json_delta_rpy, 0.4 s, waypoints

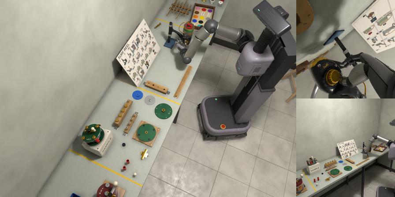R 455 -328 123, -50 -87 0, 86 -50 -9, 32, tips 6 21 103, 20 65 105, 6 66 105, -8 34 55. Base. Camera 829 961 1515, -4 -50 -87, -100 8 0

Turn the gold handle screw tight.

{"arm": {"position": {"x": 0.8, "y": -1.8, "z": -20.4}, "rotation": {"roll": 0.0, "pitch": 0.2, "yaw": -0.1}, "grip": 0.61, "thumb": {"thumb_x": 13.6, "thumb_y": -16.4, "thumb_z": 1.7}, "index": {"index_x": 0.0, "index_y": 0.1, "index_z": 0.0}, "middle": {"middle_x": -0.1, "middle_y": -0.7, "middle_z": 0.0}, "ring": {"ring_x": 0.0, "ring_y": 0.0, "ring_z": 0.1}}, "base": {"forward": -0.2, "left": 0.1, "turn_left": 0.0}}
